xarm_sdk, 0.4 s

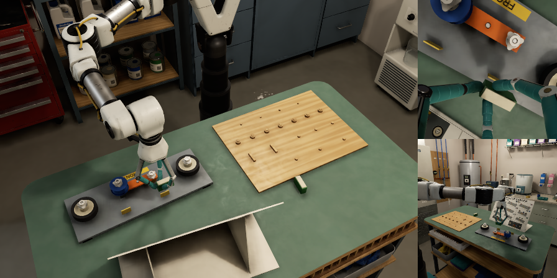R 560 -479 90, 0 0 -100, -3 100 0, 17, tips 0 -14 199, 13 7 199, -14 8 199. Base. Camera 1289 -651 1066, -62 29 -73, 45 89 -2
arm.set_servo_cartesian([560.4, -479.2, 90.4, -179.9, 0.1, -178.1])
arm.set_gripper_position(82)
arm.move_thumb(0.0, -13.9, 198.8)
arm.move_index(12.8, 7.2, 199.2)
arm.move_middle(-13.6, 7.9, 199.1)
base.move(0.0, 0.0, 0.0)

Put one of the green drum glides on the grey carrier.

arm.set_servo_cartesian([559.4, -481.3, 83.2, -179.8, 0.1, -178.5])
arm.set_gripper_position(8)
arm.move_thumb(0.0, -12.4, 197.8)
arm.move_index(3.1, 5.9, 196.2)
arm.move_middle(-4.7, 6.5, 196.4)
base.move(0.0, -0.2, 0.0)
